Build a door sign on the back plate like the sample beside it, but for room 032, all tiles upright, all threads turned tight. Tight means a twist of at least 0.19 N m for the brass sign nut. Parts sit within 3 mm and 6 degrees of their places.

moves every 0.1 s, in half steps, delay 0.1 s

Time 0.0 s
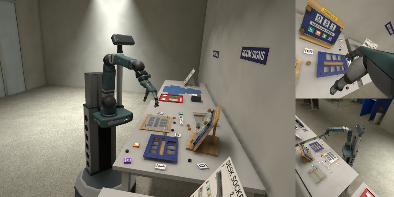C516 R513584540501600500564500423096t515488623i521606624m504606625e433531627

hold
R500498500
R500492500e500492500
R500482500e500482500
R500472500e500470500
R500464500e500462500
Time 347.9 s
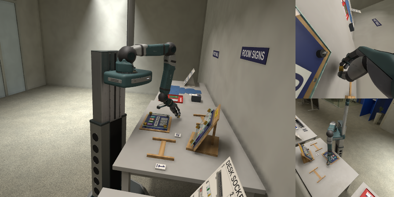C516 R576637626555582487540488591016t514530624i524560625m506562625e543507608

R513526496498498491500t501509498
R505522497t501507498m500496498
R498514498
Ri499496498
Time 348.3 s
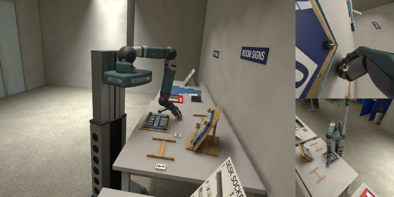C516 R577641625559580487538488592016t514530624i524560626m507562625e544512608

R498504500t502509498m500496498
Rt502511497i499495498m500495498
Rt501509498i499496499m500496498
Rt500503500i500499500m500499500
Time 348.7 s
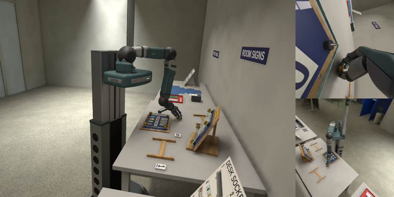C516 R577641625559580487538487592016t514530624i524560625m507562624e544512608

Rt500499500i500501500m500501500
Rt500497500i500504500m500504500
Rt500495499i500506500m500506500
R500502500t501494500i500510501m500508501
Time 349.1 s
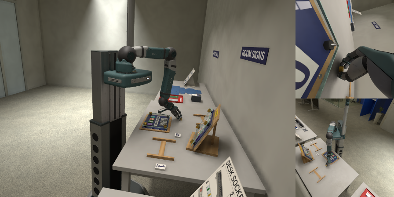C516 R577641625559580487538488592022t514527624i523562625m507565624e544512608

Rt501497500i501510501m500504501
Ri501509500
Rt501500500i500506500
Ri500502500
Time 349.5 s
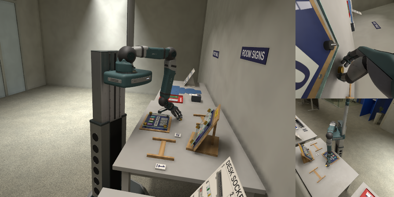C516 R577641625558580486538488592032t514524624i524573625m507569625e544512608

Rt502500500i500497500
Ri500496500
R500498500
R500484500t502501500i500501500
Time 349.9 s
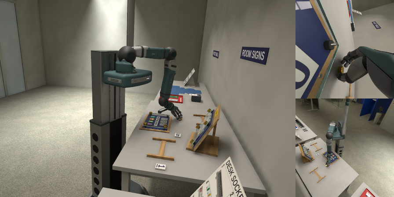C516 R577641625558580486538488592030t515524624i524570625m507569625e544512608

R500468500503504505500t501500500i500499500
R500468500511514518500
R500482500518528532500t499500500
R504490499525538541500
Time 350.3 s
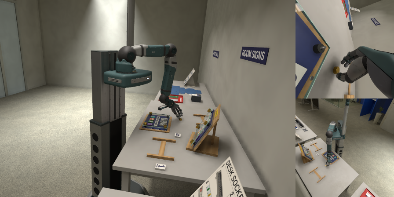C516 R577636625547587487548487587030t516524624i524569625m507569625e544504607

R504492499528544546500
R504492499526548546500
R502494498524548543500
R502496498520544536500
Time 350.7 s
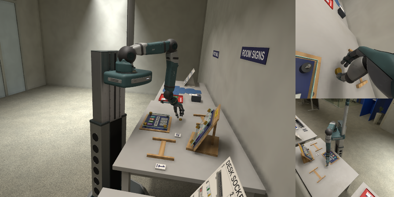C516 R576635625514599494577493564030t515524624i524569625m507569625e544497604

R502496498515536527500
R500498498509522516500
hold
hold
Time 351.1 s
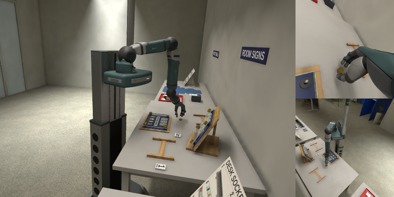C516 R576635625500600500587500549030t515524624i524569625m507569625e544495603

hold
R511512494500502500500t500497500i500503500m500503500
R522524490500504502500
R520532492
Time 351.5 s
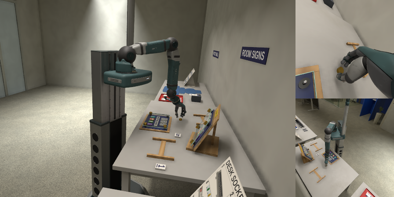C516 R578637624500600500588500548034t515522624i524571625m507571625e545497602

R509530496
R500518498
hold
hold
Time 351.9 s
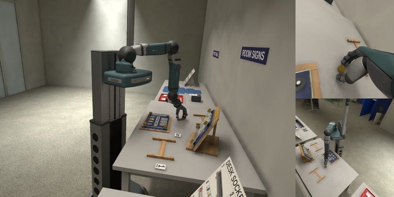C516 R579642624500600500588500547035t515521624i524572625m507572625e546501602

R500500500500500500500t500505500i500496500m500495500
hold
Ri500496500m500495500
Rt500504500i500496500m500495500
Ri500496500m500495500
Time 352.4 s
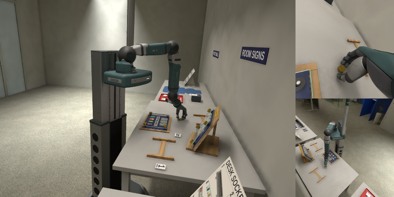C516 R579642624500600500588500547026t515526624i524568625m507567625e546501602

Rt500503500i500496500m500495500
Rt500503500i500495500m500494500
Rt500499500i500495500m500499500
Rt500502500i500499500m500498499
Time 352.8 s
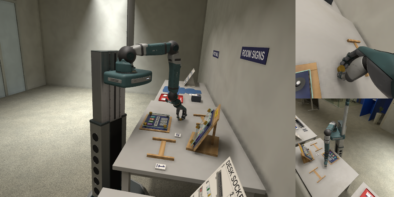C516 R579641624500600500588500547020t515528624i524563626m507562626e546501602

Rt501507498i499499499m500497498
Rt501513497i499498499m499495498
Rt501513497i499496499
R496496499i499494498m500494498
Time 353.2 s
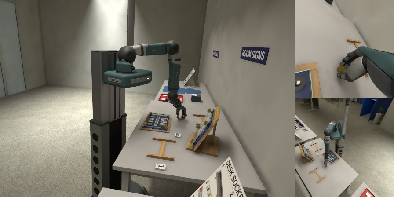C516 R579642624500600500588500547018t515529624i524564625m506561625e546501602

R481480503500496500500
R460464507500494500500
R426456512500488500500
R402460512500484500500
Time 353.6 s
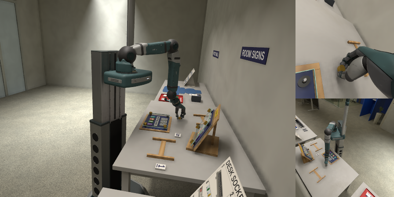C516 R574637625500600500587500550017t515530624i524563625m507561625e544495604

R400466509500484500500
R420474505500488500500
R453486503
R481494503
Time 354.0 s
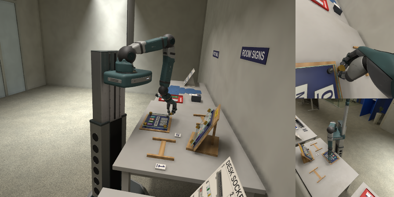C516 R556630626500600500581500558017t515529624i524563625m507561625e538490609

hold
R500500502500500500500
R498502502
R492506509500498500500
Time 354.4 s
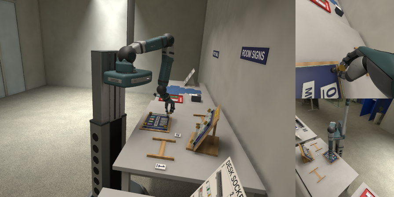C516 R555630626500600500581500559017t515529624i524563625m507561625e538490610

R487510516500496502500
R489512514500496500500
R492512509
R495510503500498500500
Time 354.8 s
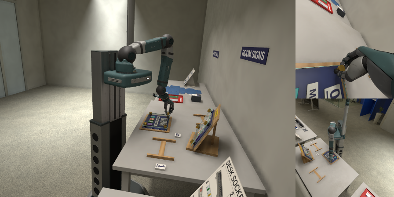C516 R553632629500600500580500561017t515529624i524563625m507561625e537492612

R498506500
R502502498500500500500
hold
R502500500
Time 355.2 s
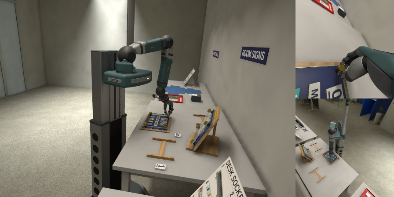C516 R553633629500600500579500561017t515529624i524563625m507561625e537493612

R501500504
R499500504
R495500503
R496500501
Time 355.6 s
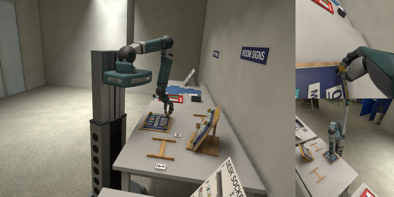C516 R553634629500600500579500561017t515529624i524562625m507561625e537493612

R496500497
hold
R499500496
R500500498
